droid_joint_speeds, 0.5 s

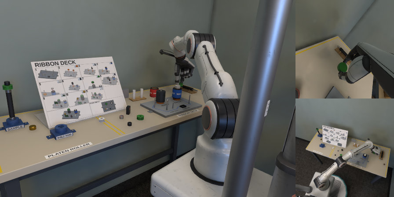R joints 39 53 47 -45 61 34, 670 -582 83, 1 -1 -100, 22 -98 1, 23, tips 22 35 176, 22 96 178, 9 62 90, -14 59 80, -31 59 73. Torso joints 428. Base. Camera -204 604 450, 67 -68 -32, -70 -71 5

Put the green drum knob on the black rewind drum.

[-0.13, -0.71, 0.92, 0.07, -0.30, 0.07, 0.94, 0.000, 0.000, 0.000, 0.000, 0.000, 0.000, 0.000, 0.003, -0.001, 0.000, 0.000, 0.000, -0.001, 0.002, -0.002, 0.000, 0.000, 0.000, 0.000]
